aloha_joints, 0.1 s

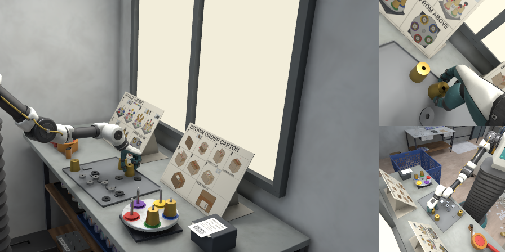R joints 35 9 48 4 -46 5, 617 -336 39, 0 0 -100, 99 -17 0, 37, tips 15 20 125, 24 72 126, 6 72 125, -10 40 66, -22 39 59. Torso joints 438. Base. Camera -661 -1509 827, 79 53 -31, 57 -82 7
[0.609, 0.158, 0.835, 0.075, -0.805, 0.088, 0.39, 0.015, 0.020, 0.125, 0.024, 0.072, 0.126, 0.006, 0.072, 0.125, -0.010, 0.040, 0.066, -0.022, 0.039, 0.059, 0.438, 0.000, 0.000, 0.000]

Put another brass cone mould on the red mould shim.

[0.608, 0.159, 0.836, 0.075, -0.806, 0.088, 0.20, 0.018, 0.052, 0.115, 0.022, 0.056, 0.122, 0.006, 0.058, 0.120, -0.010, 0.040, 0.063, -0.021, 0.040, 0.057, 0.438, 0.000, 0.000, 0.000]
